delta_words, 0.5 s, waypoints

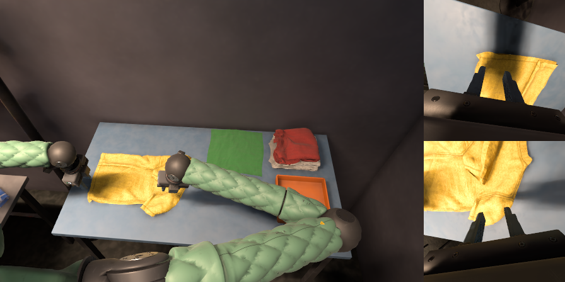R -169 992 581, -26 95 19, 96 25 9, 38. L -504 1000 616, 1 99 10, 9 -10 99, 35. Base. Camera 1097, -1 77 63, 100 1 0

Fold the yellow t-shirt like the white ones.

R left 27 up 1 near 34 tipnear 1 ccw 26 tipright 12 open 3 L right 2 down 11 near 14 tipnear 3 B500500500
